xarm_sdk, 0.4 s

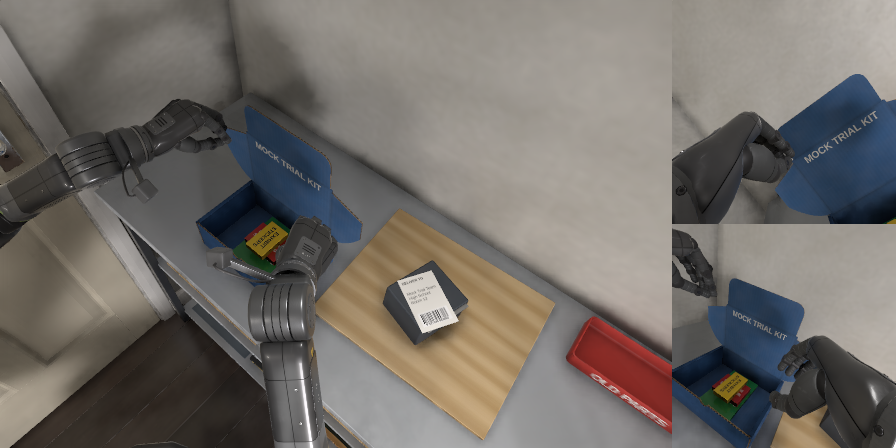R 589 -18 224, 21 45 -87, 93 17 32, 32, tips 15 23 124, 21 70 126, 4 70 126, -13 71 122, -27 73 109. L 642 205 284, 66 -8 -74, -74 7 -67, 0, tips 13 -43 123, 21 -51 126, 4 -51 126, -12 -51 122, -28 -53 109. Base. Camera 311 -314 856, 46 35 -81, 65 -76 4
right.set_servo_cartesian([588.8, -17.8, 223.7, 159.9, -22.4, 108.5])
right.set_gripper_position(283)
right.move_thumb(15.2, 23.3, 124.2)
right.move_index(21.2, 70.3, 125.6)
right.move_middle(4.2, 70.2, 125.6)
right.move_ring(-12.6, 70.8, 121.7)
right.move_little(-27.3, 73.1, 109.1)
left.set_servo_cartesian([642.1, 205.3, 284.4, -138.1, -0.8, -96.4])
left.set_gripper_position(0)
left.move_thumb(12.8, -42.7, 122.8)
left.move_index(21.4, -50.6, 125.5)
left.move_middle(3.5, -50.6, 125.6)
left.move_ring(-12.3, -51.0, 121.7)
left.move_little(-27.5, -53.0, 109.4)
base.move(0.0, 0.0, 0.0)

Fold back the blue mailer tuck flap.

right.set_servo_cartesian([623.0, -44.4, 230.0, 162.3, -33.8, 95.0])
right.move_thumb(15.3, 23.5, 124.4)
right.move_index(21.2, 70.5, 125.6)
right.move_middle(4.2, 70.5, 125.6)
right.move_ring(-12.7, 70.6, 121.7)
right.move_little(-27.3, 72.9, 109.1)
left.set_servo_cartesian([668.0, 172.3, 314.5, -142.8, -0.8, -94.1])
left.move_thumb(13.8, -44.2, 122.2)
left.move_index(21.0, -48.2, 124.7)
left.move_middle(3.9, -49.4, 124.9)
left.move_ring(-12.3, -50.5, 121.7)
left.move_little(-28.0, -53.8, 109.4)
